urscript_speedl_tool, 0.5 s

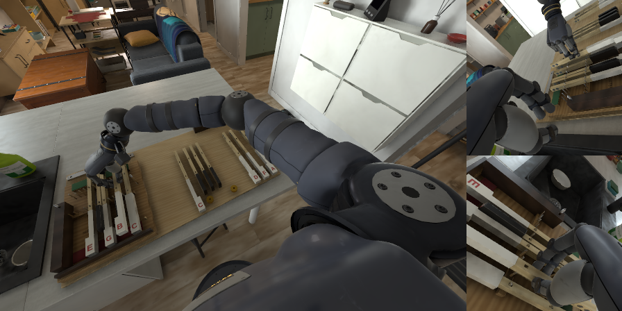R -382 490 276, -3 100 -2, -88 -4 -48, 6, tips 15 36 124, 24 57 125, 6 58 125, -10 42 56, -22 42 51. L -627 366 73, 17 96 24, -55 29 -78, 14, tips 15 -32 124, 23 -61 125, 6 -61 125, -10 -40 66, -21 -39 59. Base. Camera 1498, 0 79 62, 100 0 0

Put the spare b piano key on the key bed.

speedl(in_tool([-0.001, 0.001, 0.006, 0.01, -0.02, 0.02]), a=5) # right
rq_move(255) # right
set_thumb([0.000, 0.000, 0.000]) # right
set_index([0.000, 0.000, 0.000]) # right
set_middle([0.000, 0.000, 0.000]) # right
set_ring([0.000, 0.000, 0.000]) # right
set_little([0.000, 0.000, 0.000]) # right
speedl(in_tool([0.000, 0.000, 0.000, 0.00, 0.00, 0.00]), a=5) # left
rq_move(218) # left
set_thumb([0.000, 0.000, 0.000]) # left
set_index([0.000, 0.000, 0.000]) # left
set_middle([0.000, 0.000, 0.000]) # left
set_ring([0.000, 0.000, 0.000]) # left
set_little([0.000, 0.000, 0.000]) # left
set_base([0.000, 0.000, 0.000])
